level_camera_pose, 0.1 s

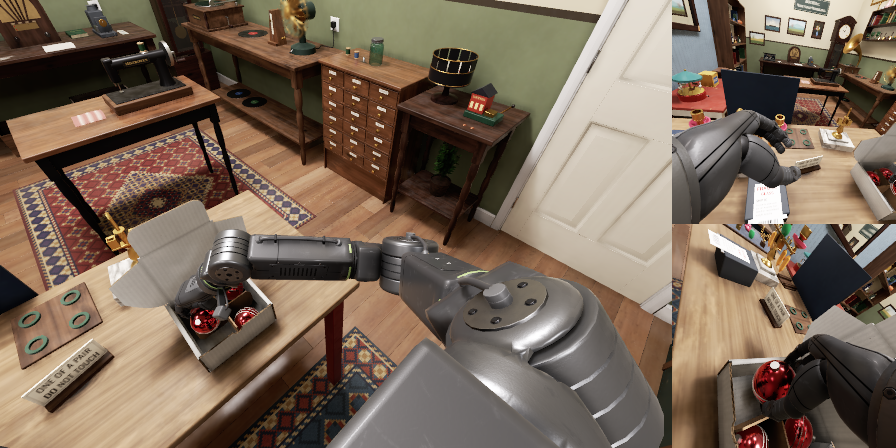R -265 561 299, 0 100 0, -100 0 2, 35, tips 12 7 105, 13 71 105, 5 38 53, -9 36 47, -18 35 42. L -528 351 -21, 39 67 63, 85 0 -52, 26, tips 12 -20 105, 20 -58 105, 5 -59 105, -9 -34 55, -18 -33 50. Base. Head -43 45. Camera 692, 0 71 71, 100 0 0
R434640325500600500400500502035t500500500i500500500m500500500r500500500l500500500 L368588245539567563585500448026t500500500i500500500m500500500r500500500l500500500 B500500500 E500500

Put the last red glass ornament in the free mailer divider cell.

R434642325500600500400500502020t500512499i501488499m500500501 Lr500500499l500500499
